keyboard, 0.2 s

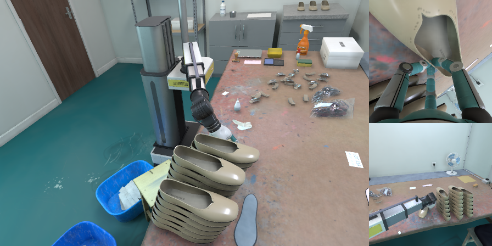R 145 692 662, 49 83 -25, 75 -55 -36, 0, tips 0 -6 146, 10 5 146, -4 3 145. Camera 728, -6 60 80, 100 9 0

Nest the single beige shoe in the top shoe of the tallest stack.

> r15 z23
